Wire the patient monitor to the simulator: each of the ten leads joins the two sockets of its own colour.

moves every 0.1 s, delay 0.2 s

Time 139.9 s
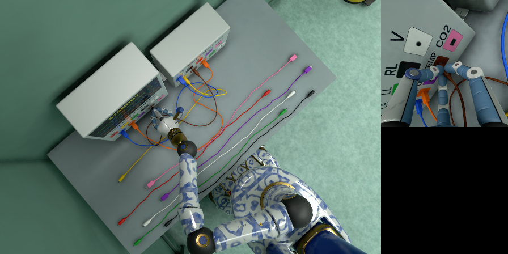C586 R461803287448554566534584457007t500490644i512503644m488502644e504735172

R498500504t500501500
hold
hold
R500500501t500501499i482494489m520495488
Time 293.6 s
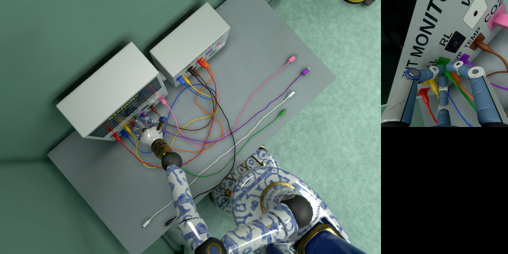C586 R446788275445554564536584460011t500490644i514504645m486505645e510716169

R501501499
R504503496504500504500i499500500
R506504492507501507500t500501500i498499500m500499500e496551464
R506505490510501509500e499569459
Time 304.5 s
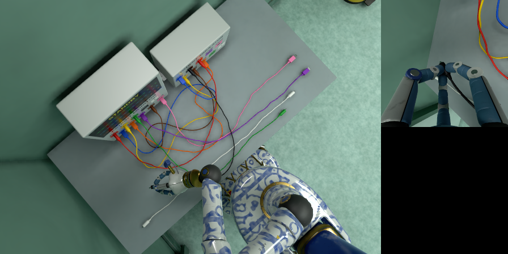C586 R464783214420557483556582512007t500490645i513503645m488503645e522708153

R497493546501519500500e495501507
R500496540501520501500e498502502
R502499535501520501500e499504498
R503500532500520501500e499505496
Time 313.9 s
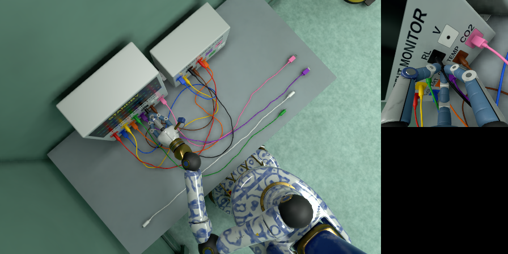C586 R459790280439531573519595476005t500484646i506504648m493504647e514775155

R497501506t500506498i490493495m509494495
R496501507t500507497i490492493m510493494
R495501507t500507497i489491492m511492493
R495502507t500508496i488491491m512492492
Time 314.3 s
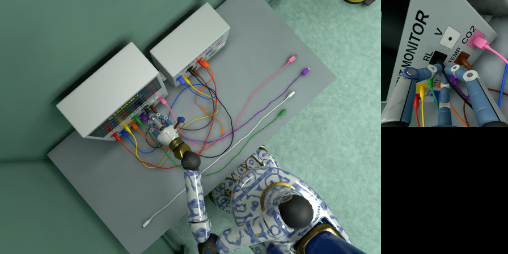C586 R458790281439530573519595476002t500486645i505505646m495504646e513775156

R496502507t500509497i487490491m513491492
Rt500509496i486490490m514491490
Rt500510496i485489489m515490490
Ri484488488m516489488
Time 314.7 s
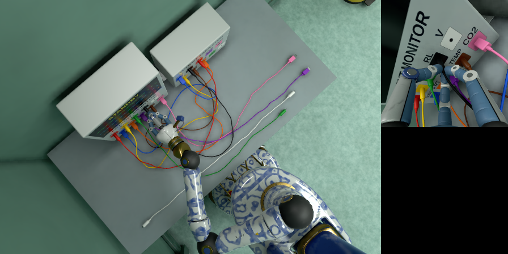C586 R458789282439530573519595477002t500487644i505505646m495505646e513774157

Rt500511495i483488488m517488488
R497502505t500510495i484488488m515489488
R498500503t500505498i492493494m507494494
R500499501t500499501i504500499m496500499
R500498500t500491502i514505501m487506501
R501498500t500490502i515506501m485506501
R501498499t500490502i513505501
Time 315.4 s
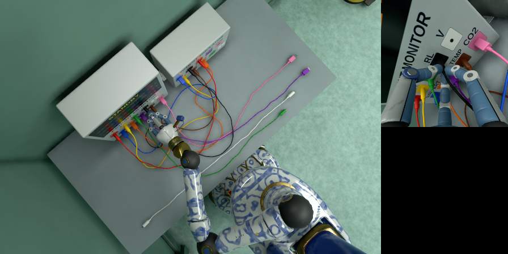C586 R458789282439530573519595476003t500487645i505506646m494505645e513774156

R503498497t500497501i505502501m495502501
R505497494i501500500
R510496490t500502500i499500500m501500500
R518495484m501500500e510500482
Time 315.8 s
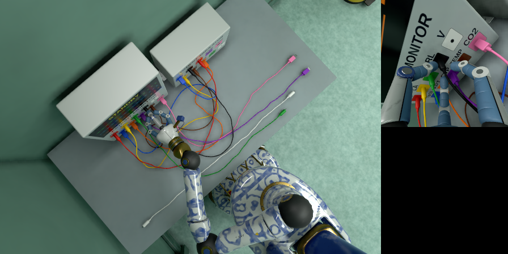C586 R458788282439531573519595476029t500477647i520511647m481511646e513773156

R527494480499503500500e514497474
R538495483498510499500
R545497491498516498500
R548500498497519498500
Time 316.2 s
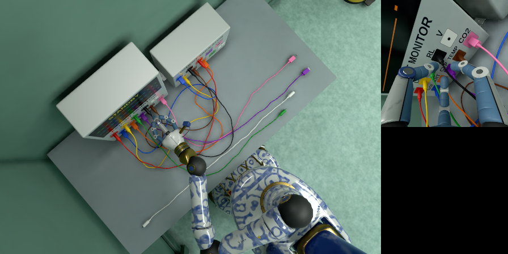C586 R466786275440531574519595476027t500479647i519511647m481511647e517772149

R547502502496520499500
R546504503496520499500e503469491
R546504504496520499500e502471493
R545504505496521499500
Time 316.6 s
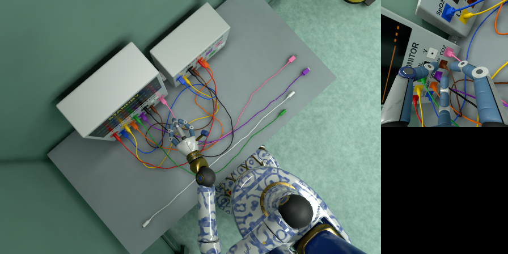C586 R485786273460535584513594468027t500479647i519511647m481511647e520760139

R543504506496521499500
R542505506496521499500
R541504506497521499500
R542504507496521499500
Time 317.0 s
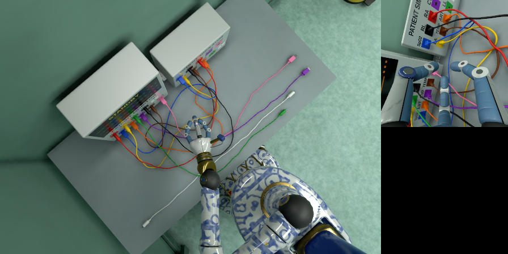C586 R505788275485540590504592460027t500479647i519511647m481511647e520746139

R542504508496520499500
R542504508496520500500
R542504507497521500500
R541505507497521501500
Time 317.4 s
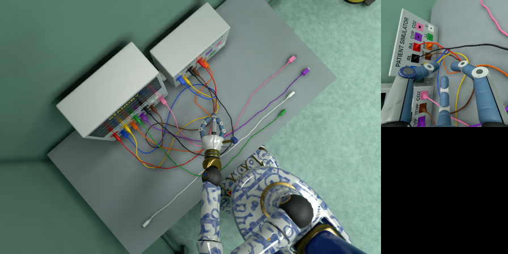C586 R523790277511545589493589456027t500479647i519511647m481511647e517726148

R541505506496520501500
R542504505496520502500
R543504505497520502500
R544505504497520502500
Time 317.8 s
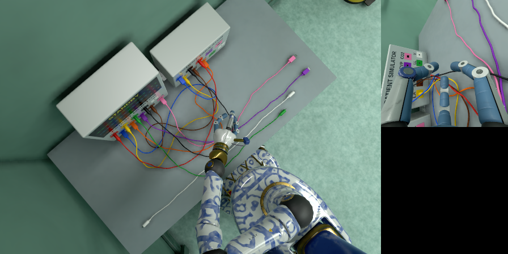C586 R541793279535549580479587456027t500479647i519511647m481511647e514713164

R545505503497520502500
R546505502497520502500
R548506502497520502500e507486548
R549510502497519502500
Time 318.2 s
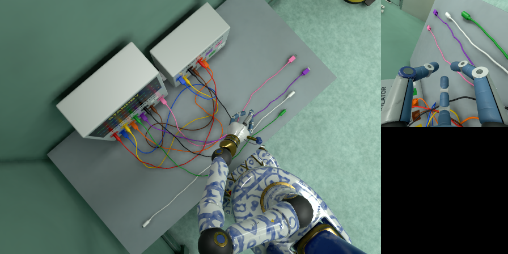C586 R560795280554553565464584460027t500479647i519511647m481511647e512705181

R548514502497516502500
R541517501498511501500
R533517500499507501500
R524514500499504501500
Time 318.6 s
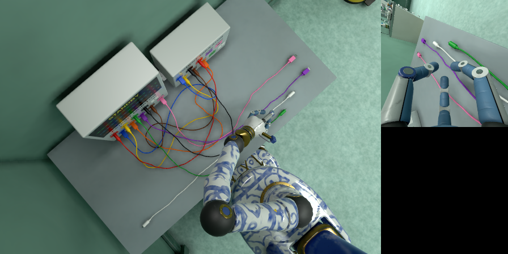C586 R580799280567558546452582468027t500479647i519511647m481511647e514703200

R515510500
R507505499500501500500
hold
hold
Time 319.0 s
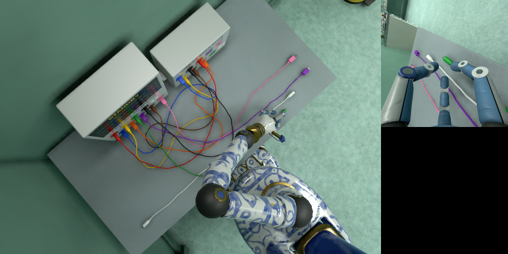C586 R591805280570559541449581471027t500479647i519511647m481511647e511711209

hold
R504502503
R508505505
R512507507500501500500
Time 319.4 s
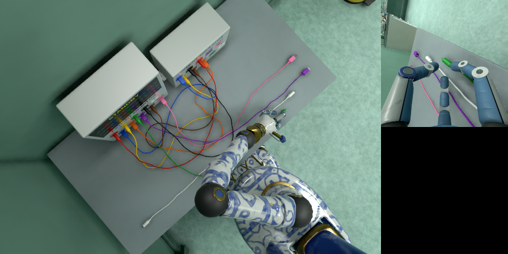C586 R591806280570559541449581471027t500479647i519511647m481511647e510711209

R513509508
R511511507499501500500
R506511504
R503509502
